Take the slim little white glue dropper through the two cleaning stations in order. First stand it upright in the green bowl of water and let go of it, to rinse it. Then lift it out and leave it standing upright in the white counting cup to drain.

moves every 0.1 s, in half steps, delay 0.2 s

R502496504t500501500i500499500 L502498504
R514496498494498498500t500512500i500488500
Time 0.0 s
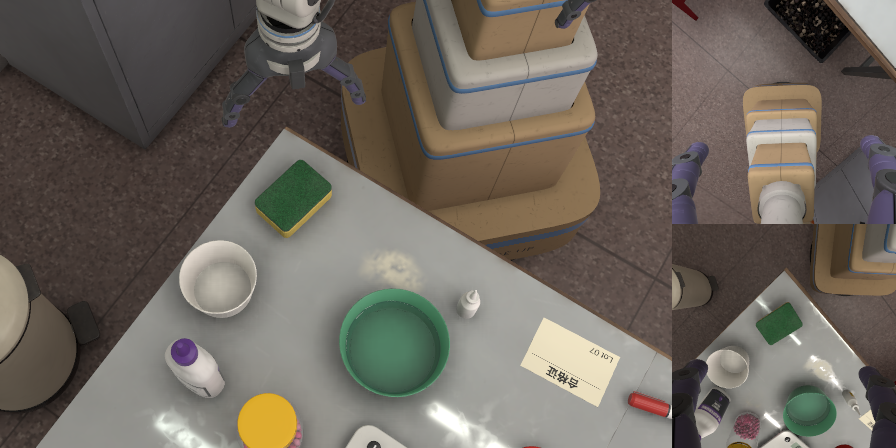C568 R487703371500600500598500520126t500426646i500574647e460613415 L584699403500600500402500480126t500575646i500426647e634615421

R532496488485498497500
R551496479478496497500t500510499i500490499
R568494472470492494500t500507499i500490499
R576494468467492492500t500506500i500489500
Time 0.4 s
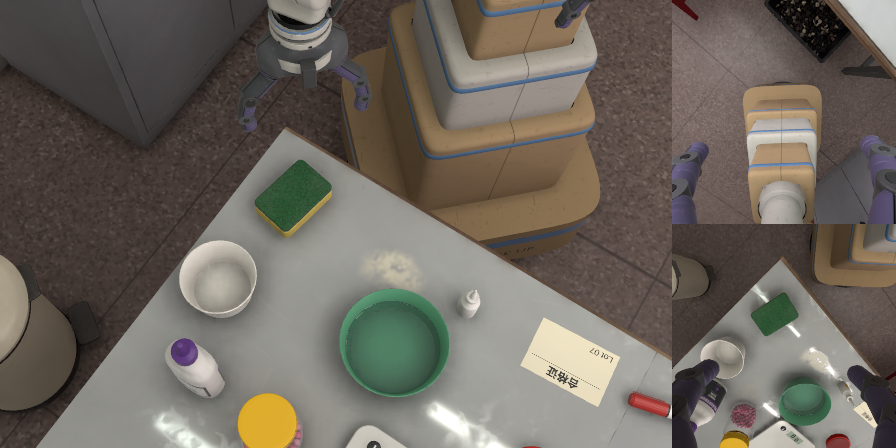C568 R492703369502600493598500522109t500437646i500562647e460613415 L584699403500600500402500480126t500575646i500426647e634615421

R579494467465492490500t500506500i500488500
R579494467466492489500t500506500i500488500
R577494466465492488500t500507500i500495500
R576496468465492488500t500508500i500495500
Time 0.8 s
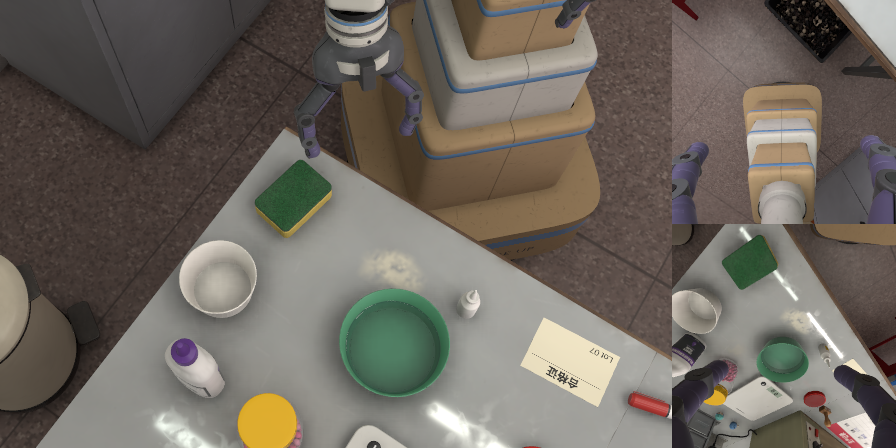C568 R508703361508595470596501527088t500445646i500550647e463613413 L584699403500600500402500480126t500575646i500426647e634615421

R576496468466492489500t500508500i500496500e522520462
R576494468466492489500t500497500i500497500e521530456
R571496469468492487500t500505500i500484498e519536455
R559496475474494489500t500502500i500499500e517534461
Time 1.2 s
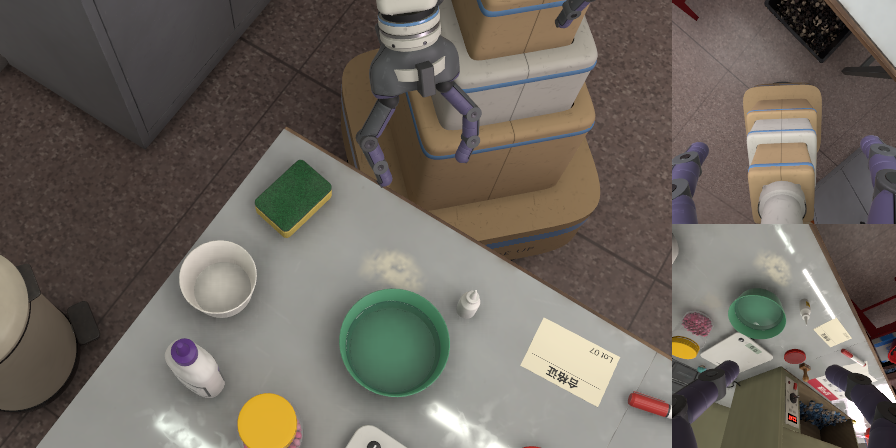C568 R525702352518584448594500533073t500454646i500543647e469614406 L584699403500600500402500480126t500575646i500426647e634615421

R545496480479496492500t500504500 L500498503
R530496489486496495500t500502500
hold
R503496502497500498500
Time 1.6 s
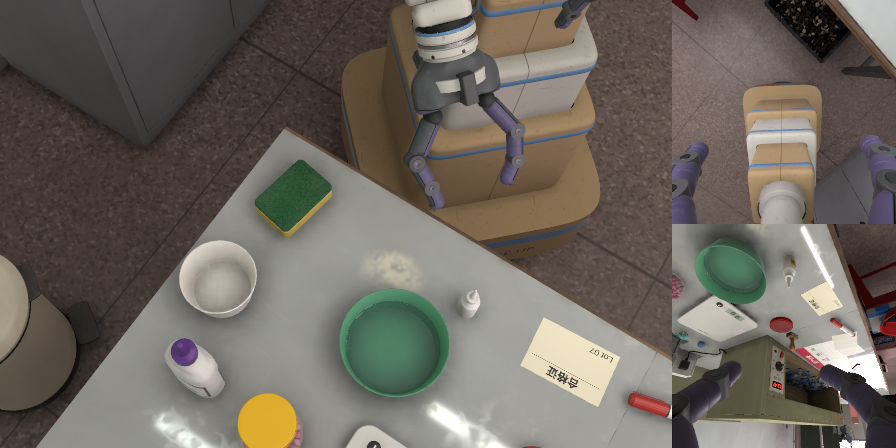C568 R537702346525572435593500536068t500456646i500540646e474619398 L584699403500600500402500480126t500575646i500426647e634615421

hold
R500498503500500500500
hold
hold
hold
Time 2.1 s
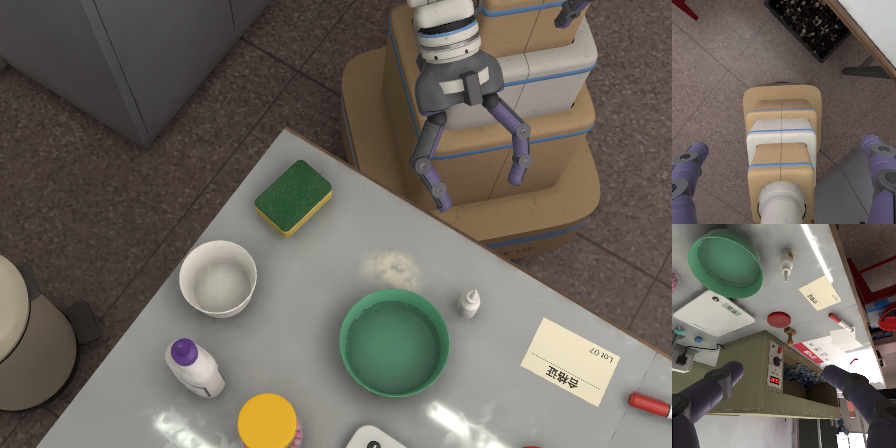C568 R538702346526571434593500537068t500457646i500541647e475620398 L584699403500600500402500480126t500575646i500426647e634615421

R502496504
R504494505
hold
R502496504
hold
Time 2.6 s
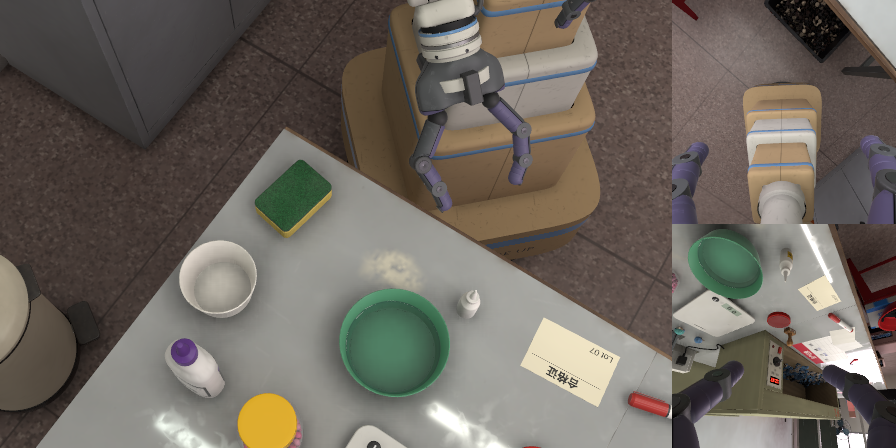C568 R538701346526571434593500537068t500457646i500541647e475620398 L584699403500600500402500480126t500575646i500426647e634615421

hold
R502500504 L503500502
R502508504e506502502 L503510502e500516497
R500520503e509508504 L502522504e501530496
R502532501e509520504 L500532503e499542494
R503542502e510532500 L502542501e500550493
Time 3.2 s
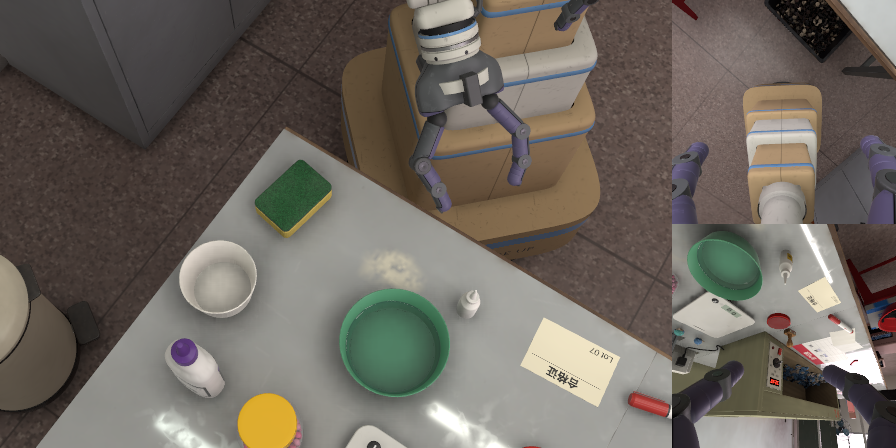C568 R538703346526571434593500537068t500457646i500541647e475620398 L584702403500600500402500480126t500575646i500426647e634617421

R502548504e511538495 L502550501e500554490
R500544503e508538496 L502544504e501550491
R502538504e504538498 L502540504e502546494
R502540504e504540498 L502542504e499546494
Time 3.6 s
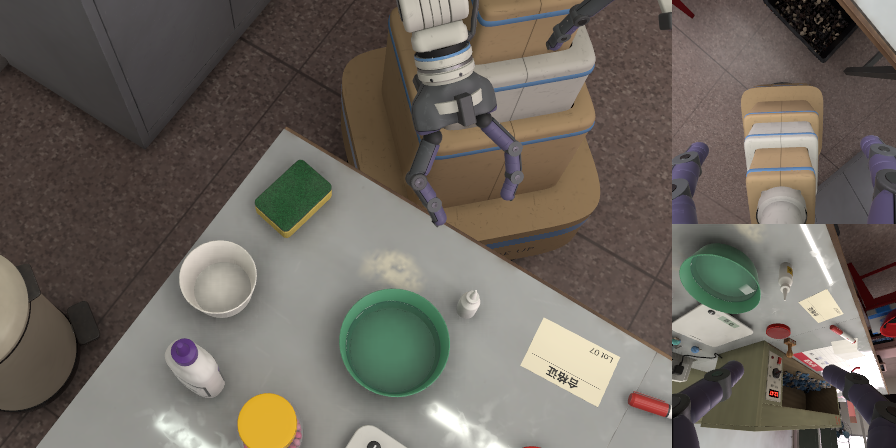C568 R538715346526571434593500537068t500457646i500541647e478627398 L584713402500600500402500480126t500575646i500426647e634630419

R502540501e505540496 L502542504e499546494
R502538501e504538498 L500538503e499544494
R500536503e503536500 L502536501e501544496
R500536503e503538500 L500538503e502546494
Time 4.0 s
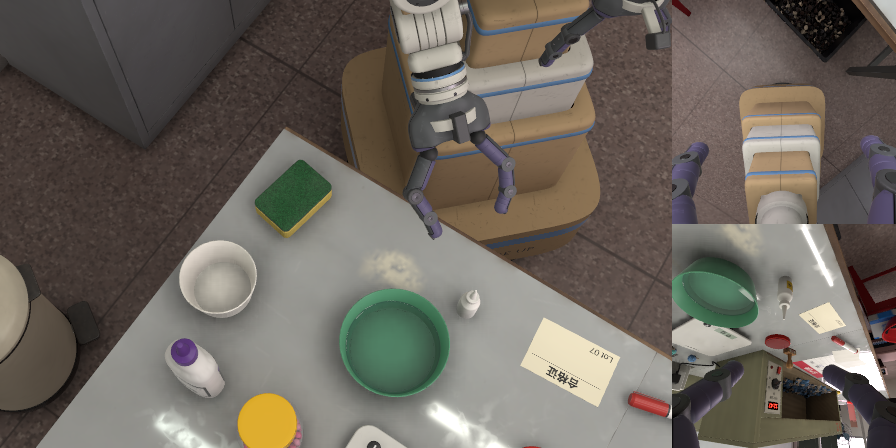C568 R538724346526571434593500537068t500457646i500541647e479635397 L584722403500600500402500480126t500575646i500426647e634639418

R502540504e503540495 L502540504e500548493
R502538504e503540495 L502538504e500546493
R503536502e502538497 L502538501e500544493
R502534501e504536498 L502536501e500544493
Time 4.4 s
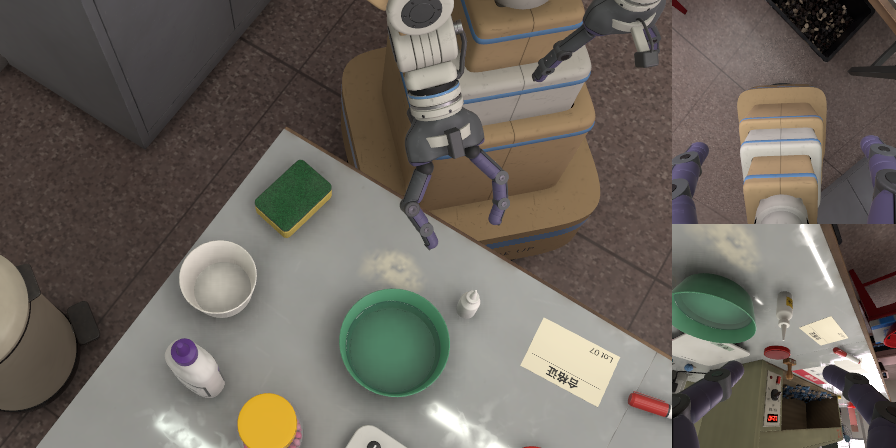C568 R538732346526571434593500537068t500457646i500541647e480641397 L584730403500600500402500480126t500575646i500426647e635647417

R500536503e502538497 L500536503e500544493
R502534504e500538497 L500536503e502544494
R500526503e499536502 L502528504e501540496
R502514501e498524503 L502516504e501528498
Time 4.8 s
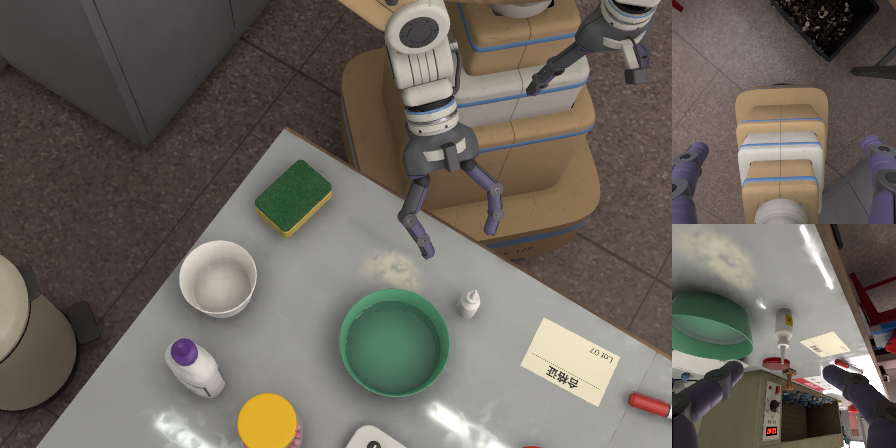C568 R538741346526571434593500537068t500457646i500541647e481649397 L584739403500600500402500480126t500575646i500426647e635656415

Re499512502 Le500514500
R502498504
hold
hold
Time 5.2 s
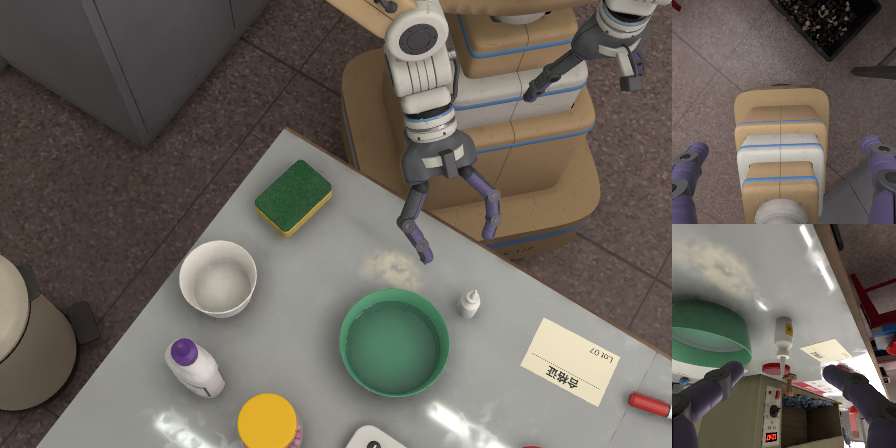C568 R538744346526571434593500537068t500457646i500541647e480654398 L584742403500600500402500480126t500575646i500426647e635662415

hold
R506512487t500507500i500493500e498526479 L502498501
R512528472t500512500i500488500e496548463
R516540463t500512500e495566455
R519542459t500507499i500489498e494572457
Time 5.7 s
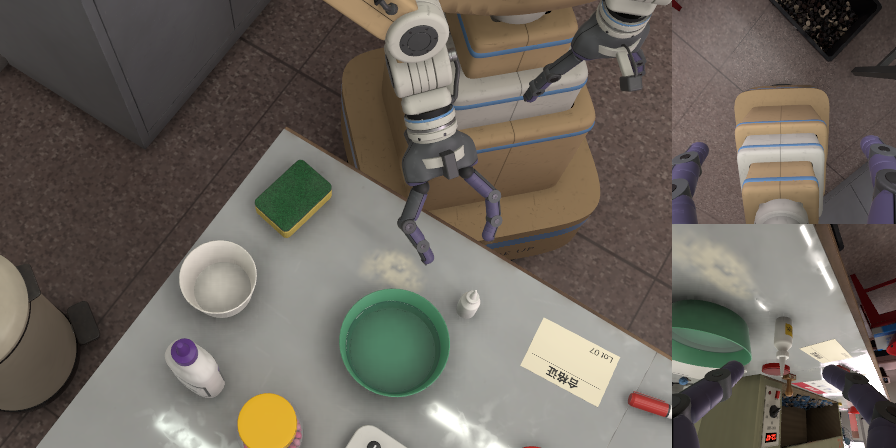C568 R538745345526571434593500537065t500459646i500540647e480656396 L584742403500600500402500480126t500575646i500426647e635662415

R517540461t500503500i500497500e496568463 L502498504
R513536468t500509498i500488497e504552473
R510526475t500500501i500501501
R509514484
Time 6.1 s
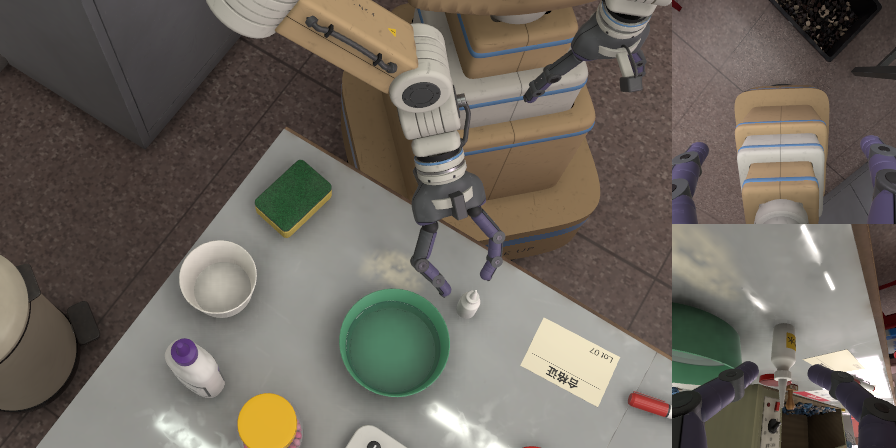C568 R542756335526571435593500537041t500471646i500528646e481672386 L584742403500600500402500480126t500575646i500426647e635662415

R506506495t500496501
hold
R500498503
hold
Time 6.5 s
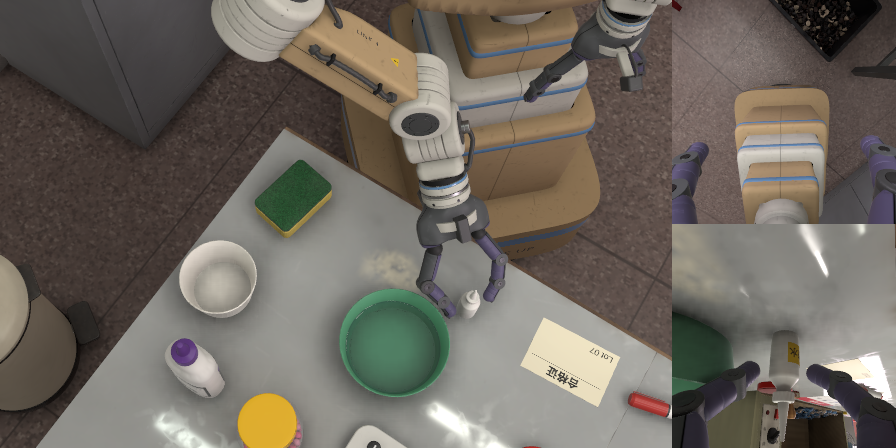C568 R543759332526571434593500537040t500471646i500528646e482674385 L584742403500600500402500480126t500575646i500426647e635662415

Rt500505500i500495500
hold
Rt500505500i500495500
Rt500505500i500495500
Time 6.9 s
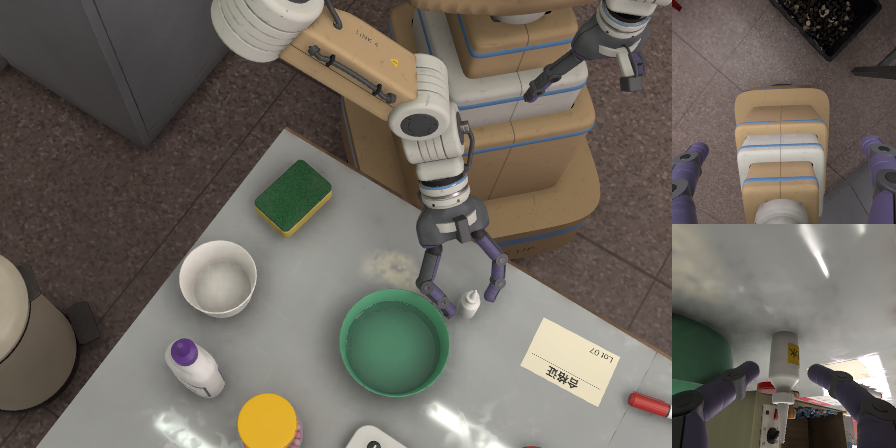C568 R543759332526571434593500537040t500472646i500528647e481674385 L584742403500600500402500480126t500575646i500426647e635662415

Rt500505500i500495500
Rt500505500i500495500
Rt500505500i500495500
Rt500501500i500499500
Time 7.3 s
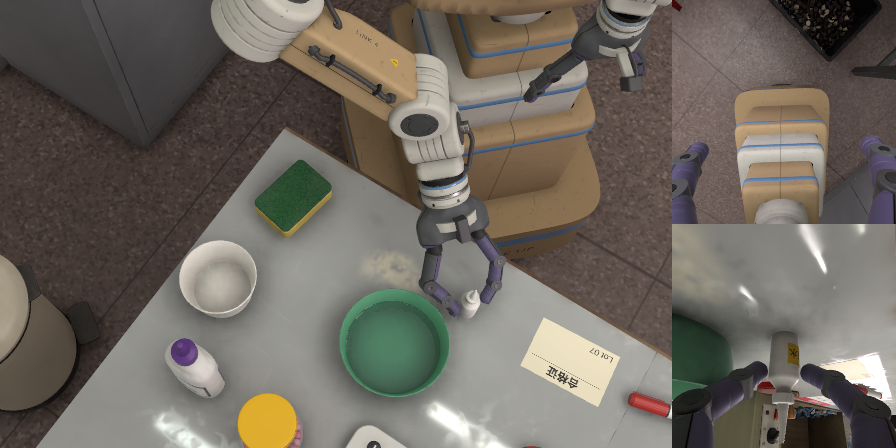C568 R543759332526571434593500537026t500479646i500521647e481674385 L584742403500600500402500480126t500575646i500426647e635662415

Rt500505498i500492497
Rt500510496i500485494
R502492501t500513495i500480492
R502474501
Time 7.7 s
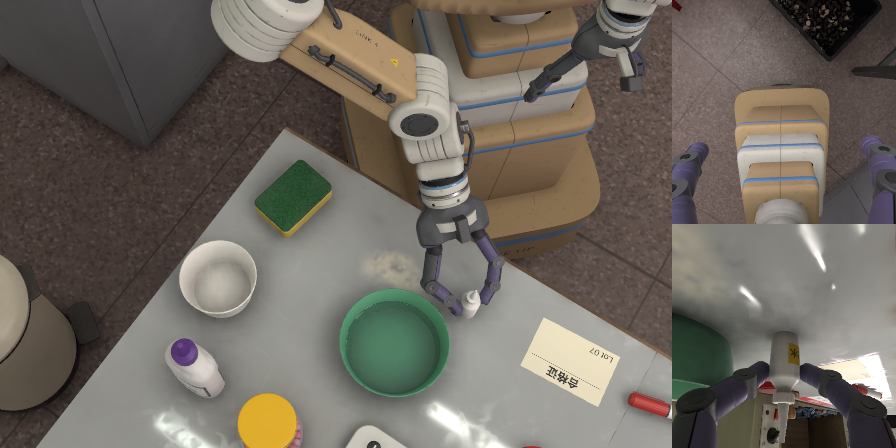C568 R543759332526571434593500537021t500481646i500519647e481674385 L584742403500600500402500480126t500575646i500426647e635662415

R500452503499498502500t500513495
R497428500500494500500
R486412495500492500500
R465418483500490500500
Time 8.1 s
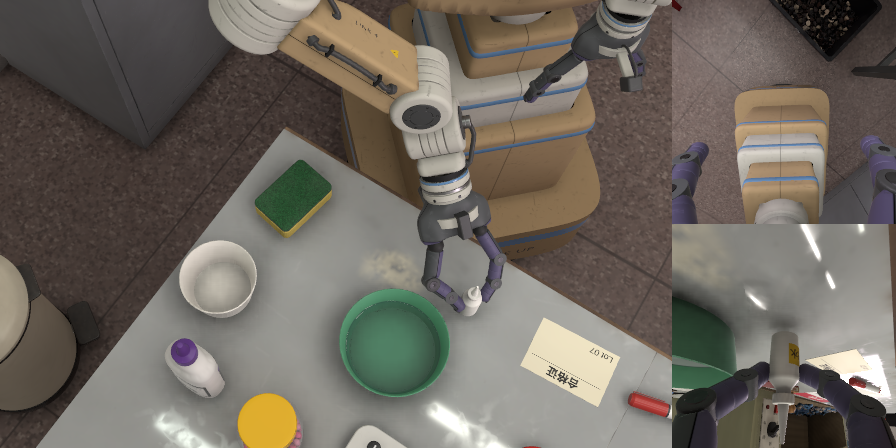C568 R543754332527571434593500538019t500482646i500518646e481671387 L584742403500600500402500480126t500575646i500426647e635662415

R447430471500488500500
R430456461500486500500
R422486458499486502500
R425506460499490502500e455542515
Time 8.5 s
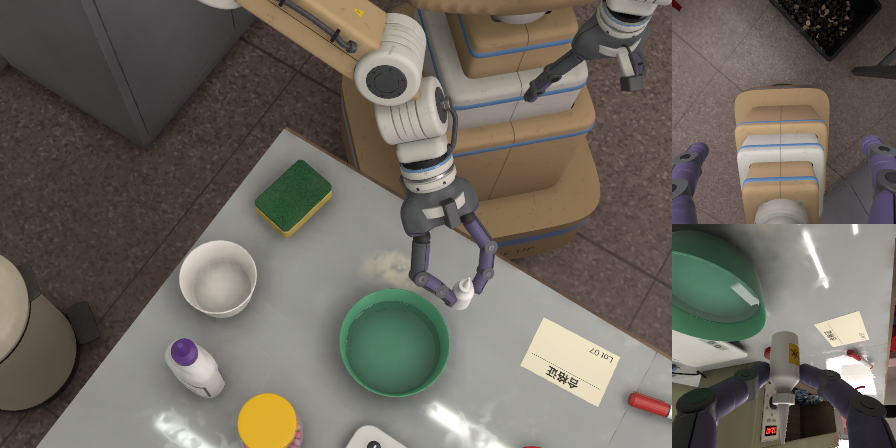C568 R534736327533571437589500546019t500482646i500518646e465666398 L584742403500600500402500480126t500575646i500426647e635662415

R438520467500494500500
R462528481500496500500
R483528493
R493518500
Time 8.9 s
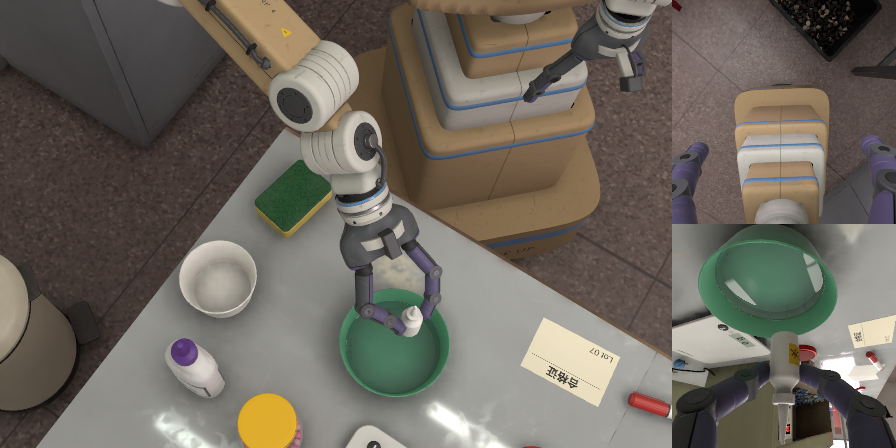C568 R520738319537571440586500552019t500482646i500518646e459673401 L584742403500600500402500480126t500575646i500426647e635662415

R499504502497500500500
hold
R502496504500500500500
hold
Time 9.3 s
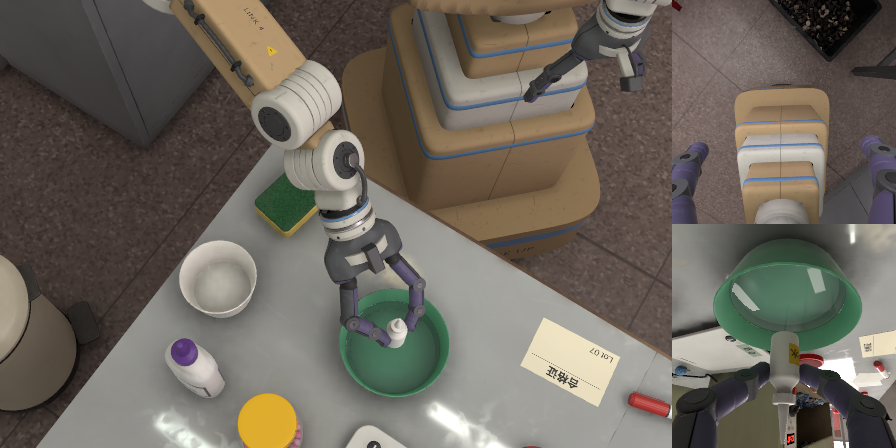C568 R518743318537571440585500553019t500482646i500518646e457675401 L584742403500600500402500480126t500575646i500426647e635662415

R502498501
R502514501
R502534504
R502546504
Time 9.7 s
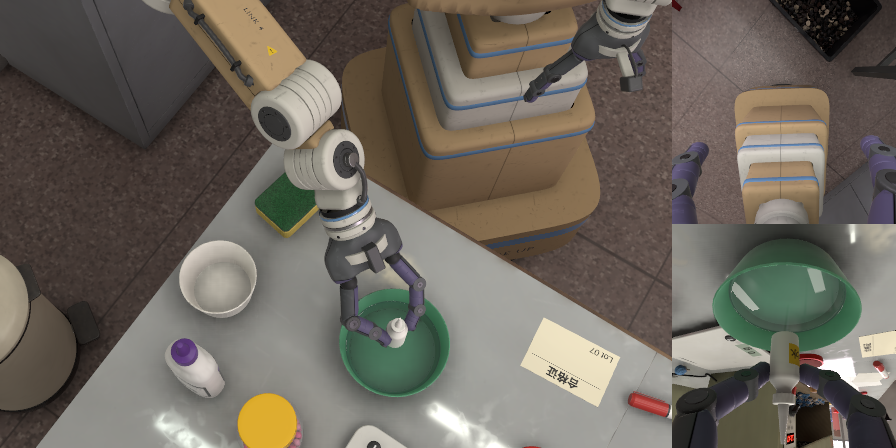C568 R518743318537571440585500553019t500482646i500518646e457675401 L584742403500600500402500480126t500575646i500426647e635662415

R502550504
R502542504
R502528504
R500516503
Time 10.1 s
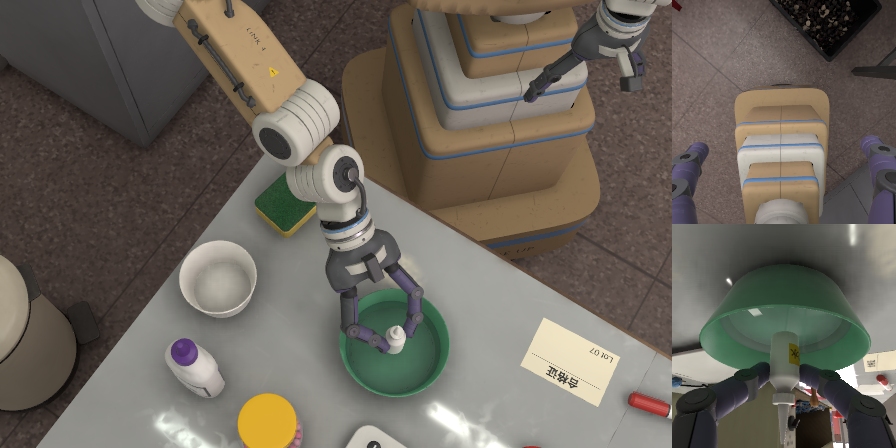C568 R518754318537571440585500553019t500482646i500518646e458680398 L584742403500600500402500480126t500575646i500426647e635662415

R500508503
hold
hold
hold
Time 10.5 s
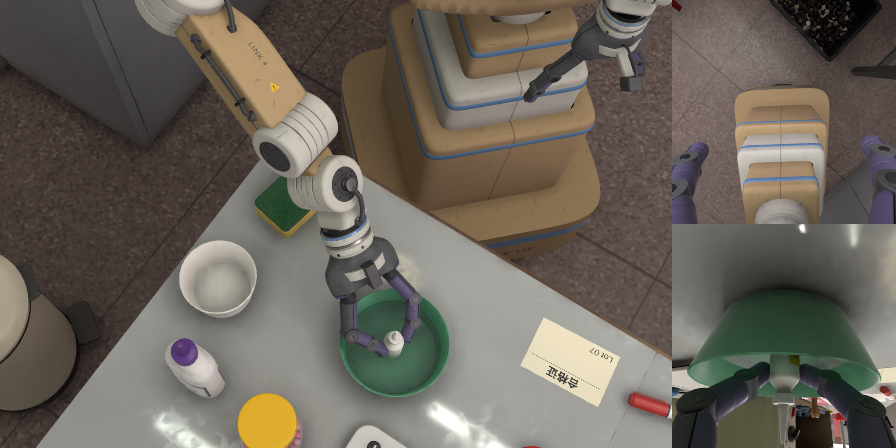C568 R518758318537571440585500553019t500482646i500518646e458682397 L584742403500600500402500480126t500575646i500426647e635662415

Rt500506498i500490497
Rt500499500i500499500
Rt500498500i500502500
Rt500496500i500504500
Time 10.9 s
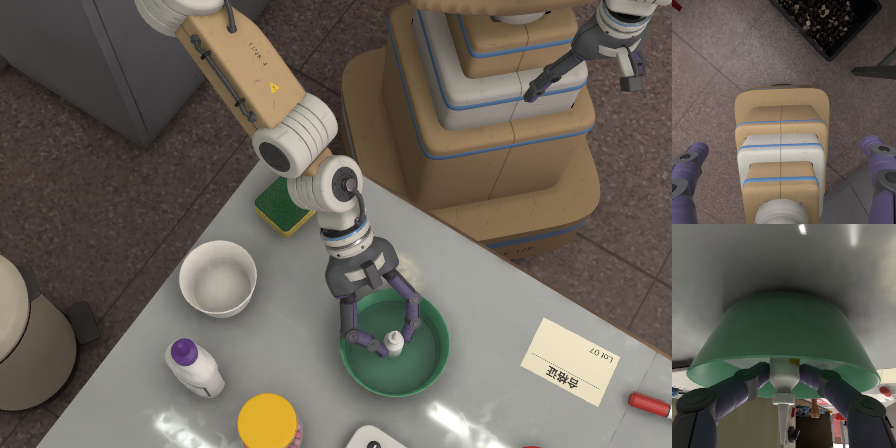C568 R518758318537571440585500553020t500482646i500518646e458682397 L584742403500600500402500480126t500575646i500426647e635662415

Rt500490500i500510500
Rt500488500i500512500
Rt500492500i500508500
hold
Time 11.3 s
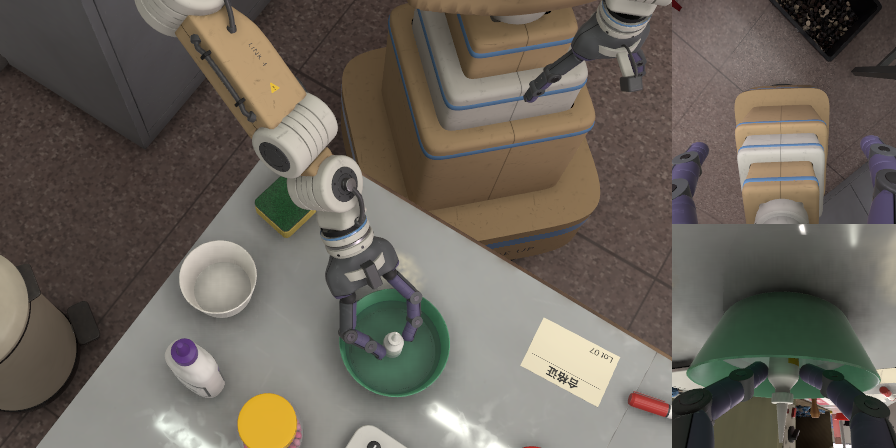C568 R518758318537571440585500553034t500474646i500525647e458682397 L584742403500600500402500480126t500575646i500426647e635662415

hold
hold
R502496501503500502500
R502496501507500505500
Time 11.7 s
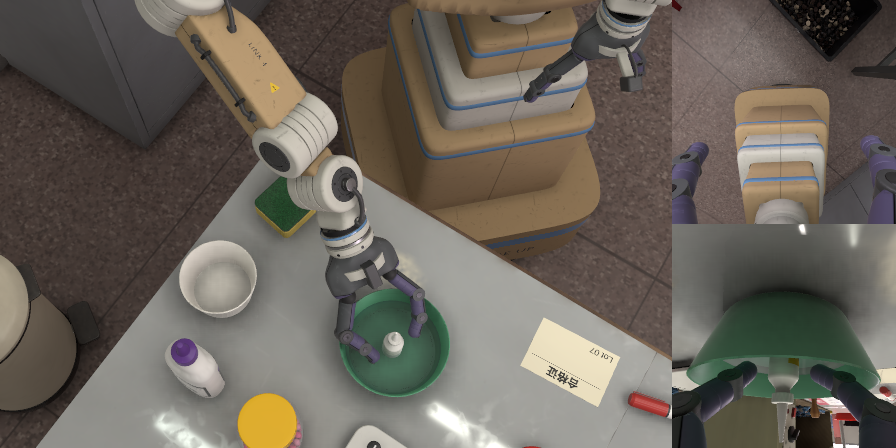C568 R518758318537571440585500553045t500469646i500531647e458682397 L584742403500600500402500480126t500575646i500426647e635662415

R502492501511500508500
R503490500518500510500
R504490501521500512500
R503492502518500513500
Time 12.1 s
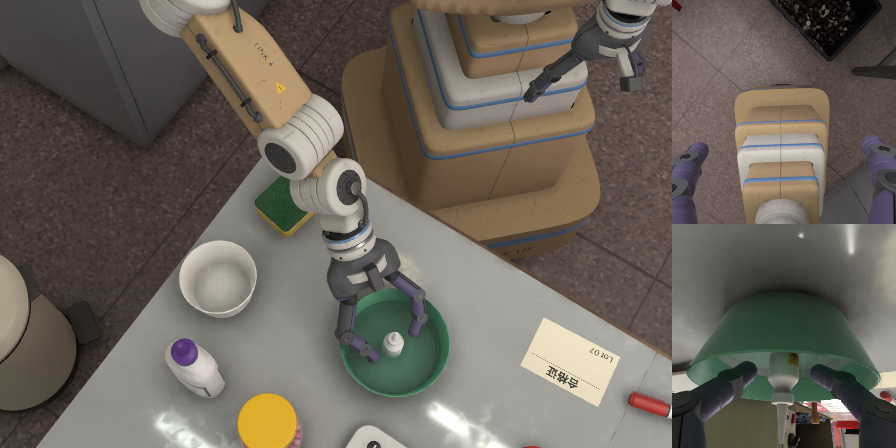C568 R518758318534576445585500553045t500469646i500531647e463678395 L584742403500600500402500480126t500575646i500426647e635662415

R502490501516500511500
R502492501513500506500
R502494501507500505500
R500496503503500502500
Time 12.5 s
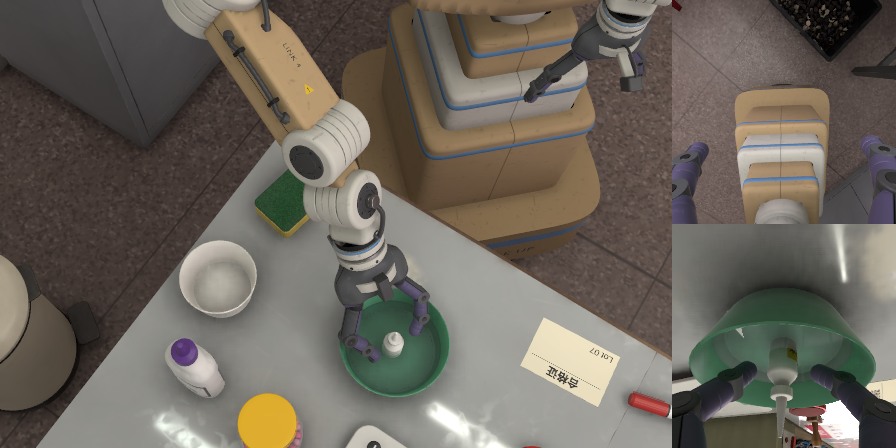C568 R518757318528585456585500553046t500469646i500531647e470674391 L584742403500600500402500480126t500575646i500426647e635662415

hold
hold
Rt500505500i500495500
hold
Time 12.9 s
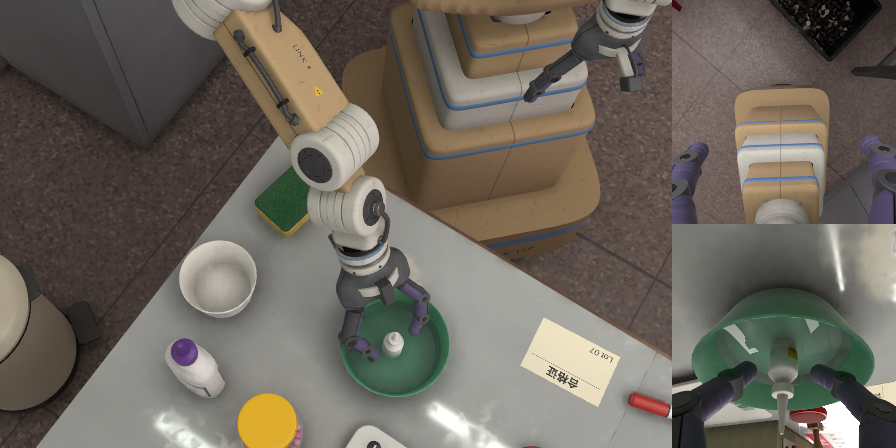C568 R518757318527587458585499553046t500469646i500531647e471673391 L584742403500600500402500480126t500575646i500426647e635662415

Rt500505500i500495500
Rt500505500i500495500
Rt500505500i500495500
Rt500505500i500495500
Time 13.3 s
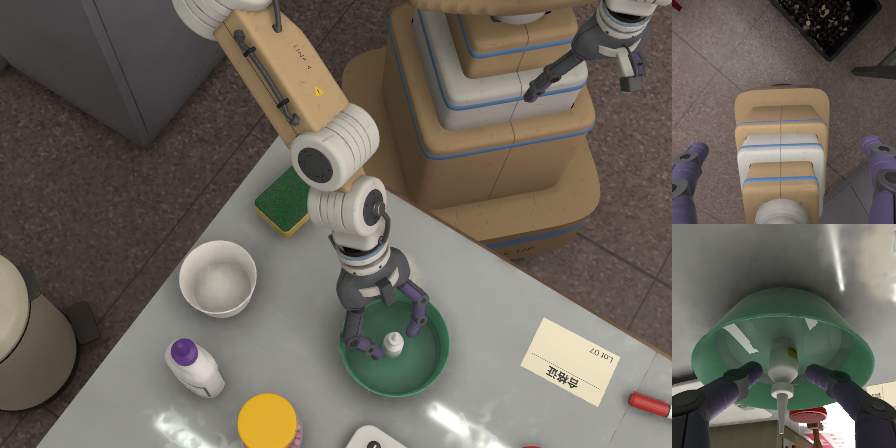C568 R518757318527587458585499553035t500474646i500526647e471673391 L584742403500600500402500480126t500575646i500426647e635662415

Rt500505500i500495500
Rt500505500i500495500
Rt500505500i500495500
Rt500502499i500496499
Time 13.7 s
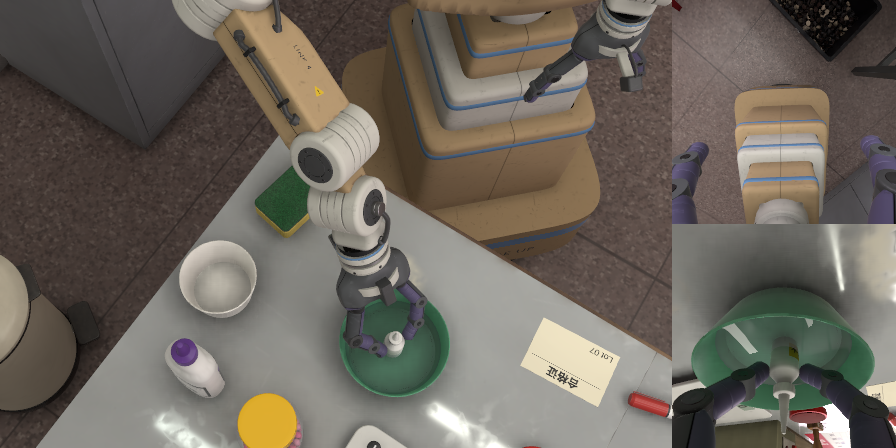C568 R518757318527587458585499553022t500481646i500520647e471673391 L584742403500600500402500480126t500575646i500426647e635662415

Rt500506497i500489496
Rt500511495i500482492
R502492501t500513495i500481492
R502474501i500481492
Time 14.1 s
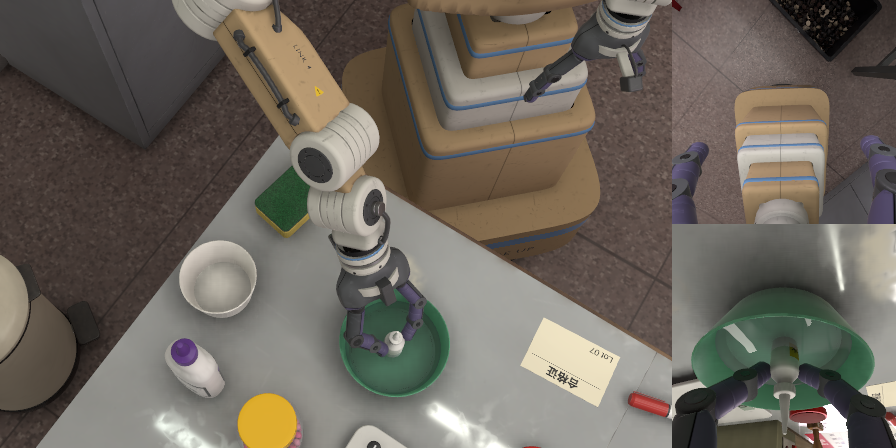C568 R518757318527587458585499553019t500482645i500518646e471673391 L584742403500600500402500480126t500575646i500426647e635662415

R500450503
R493426507
R480414511
R450424519
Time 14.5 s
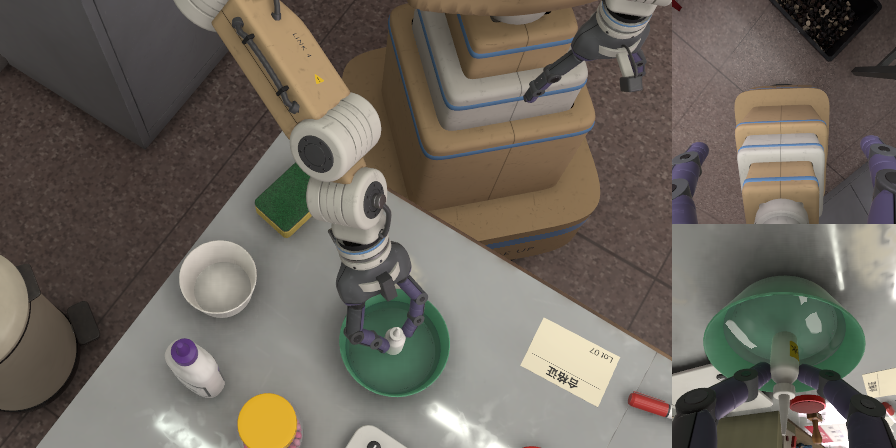C568 R518750318527586458585499553019t500482645i500518646e471671392 L584742403500600500402500480126t500575646i500426647e635662415

R425448528
R409470532
R404484533500500503500
R404494533
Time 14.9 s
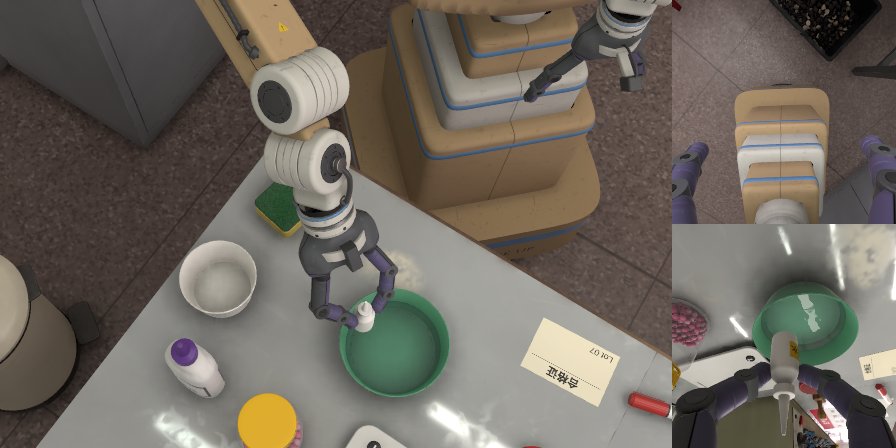C568 R505736322527586457585499553019t500482645i500518646e464665401 L584742403500600500402500480126t500575646i500426647e635662415

R403498535
R400500535
R403502535
R413506530
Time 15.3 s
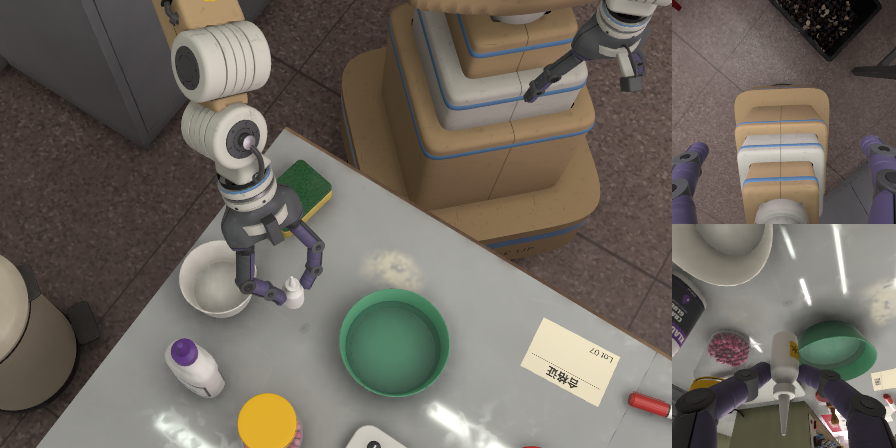C568 R483735329527586457585500553019t500482645i500518646e452668412 L584742403500600500402500480126t500575646i500426647e635662415

R426512526
R444518522
R465518515
R484510509
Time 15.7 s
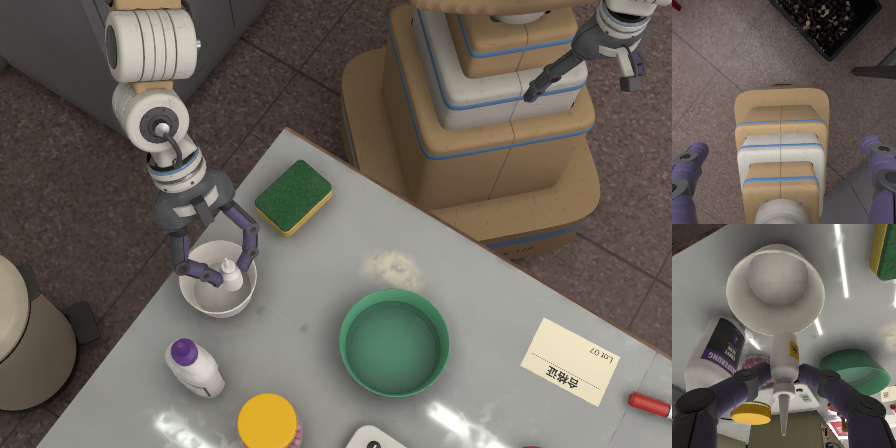C568 R466738334527586457585500553019t500482645i500518646e445674420 L584742403500600500402500480126t500575646i500426647e636662415

hold
R500498503
hold
R500500503
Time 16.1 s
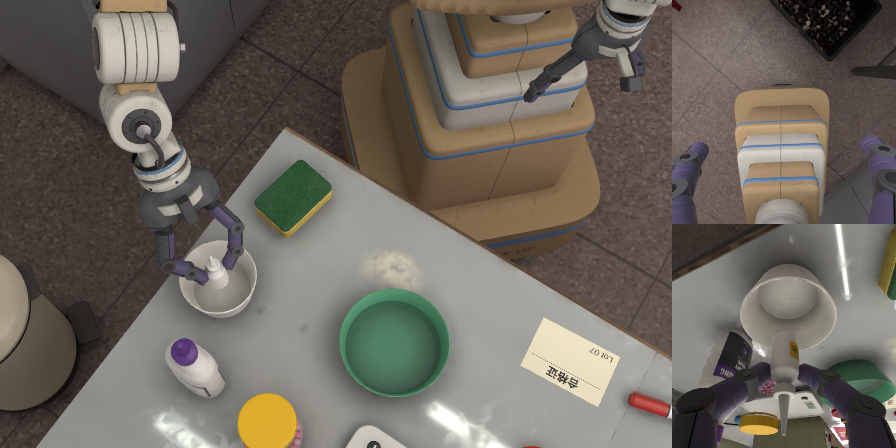C568 R462740336526587458585500553019t500482645i500518646e443677421 L584742403500600500402500480126t500575646i500426647e636662415

R500516503
R502536504500502500500
R502550504
R502554504
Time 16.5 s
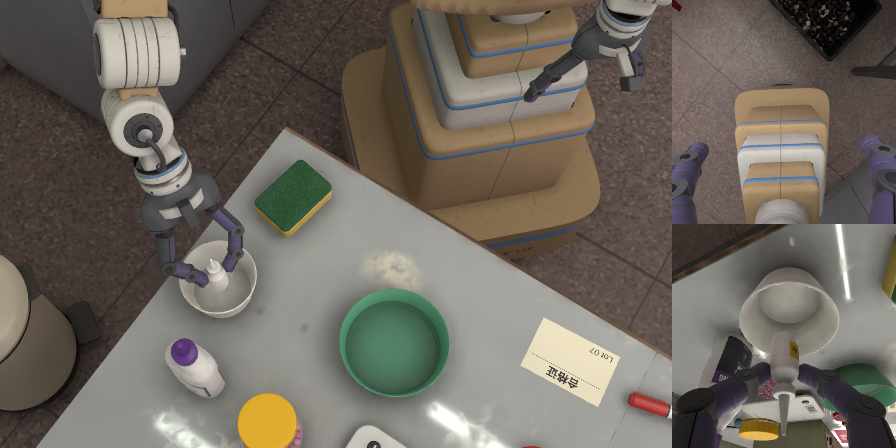C568 R462743336526587458585500553019t500482645i500518646e443678421 L584742403500600500402500480126t500575646i500426647e635662415

R500544503
R500532503
R502518504
R501510506
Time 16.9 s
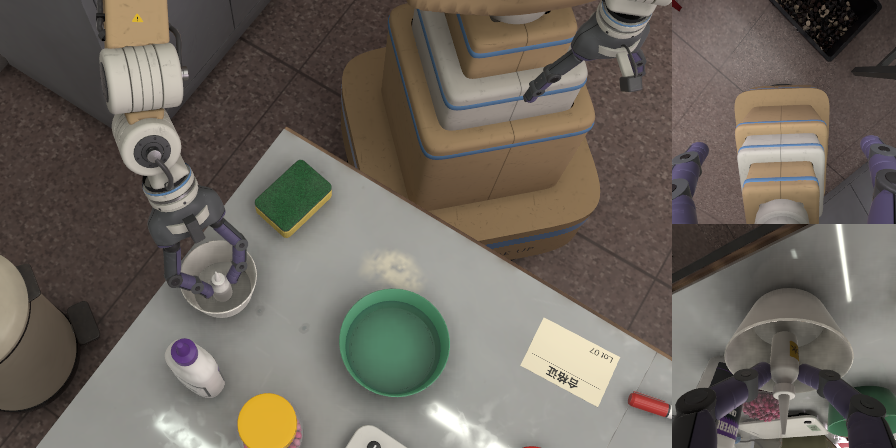C568 R462755336526587458585500552019t500482645i500518646e442683420 L584742403500600500402500480126t500575646i500426647e635662415

hold
hold
Rt500509497i500486495
Rt500503499i500495499
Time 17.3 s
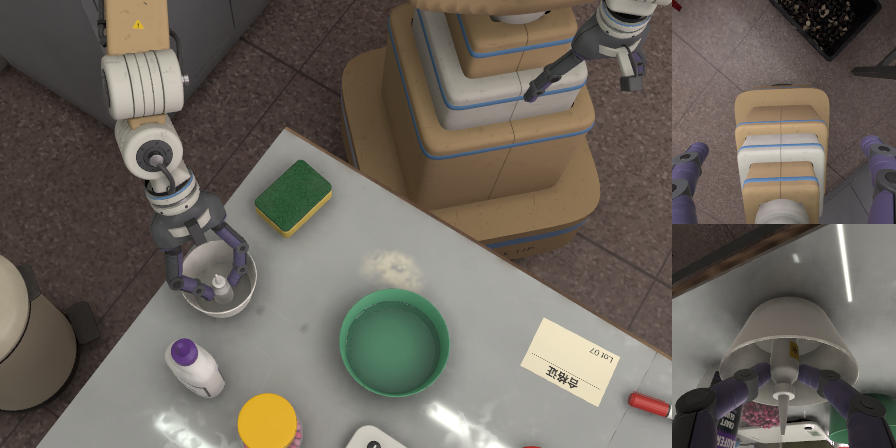C568 R462757336526587457585500552019t500482645i500518646e441684420 L584742403500600500402500480126t500575646i500426647e635662415

Rt500499500i500501500
Rt500497500i500503500
Rt500497500i500503500
hold
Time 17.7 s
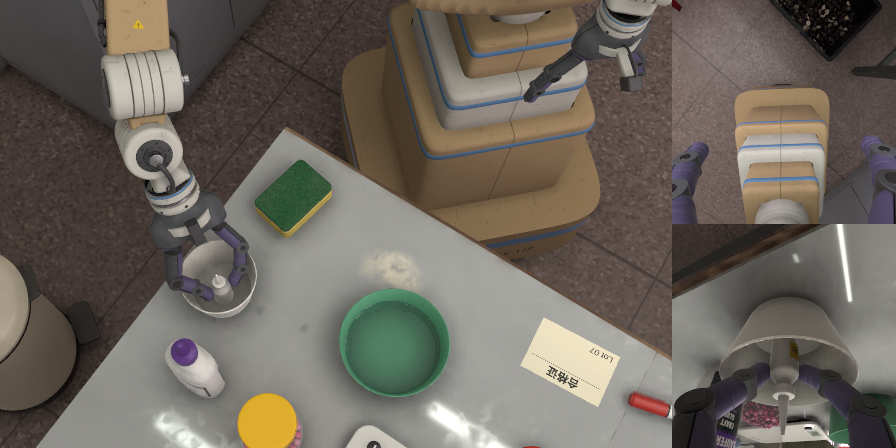C568 R462757336526587457585500552022t500481646i500519646e441684420 L584742403500600500402500480126t500575646i500426647e635662415

hold
Rt500499500i500501500
Rt500499500i500501500
Rt500499500i500501500
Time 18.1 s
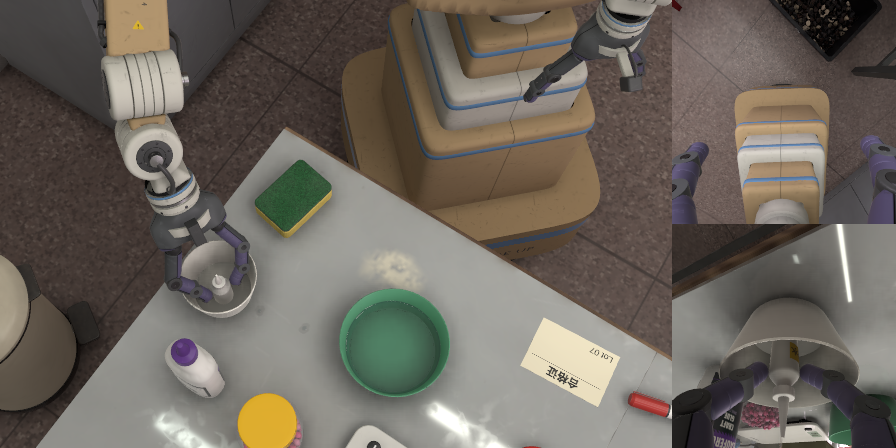C568 R462757336526587458585500552027t500478646i500521646e441684420 L584742403500600500402500480126t500575646i500426647e635662415

Rt500499500
Ri500501500
hold
R500492503t500493500i500507500
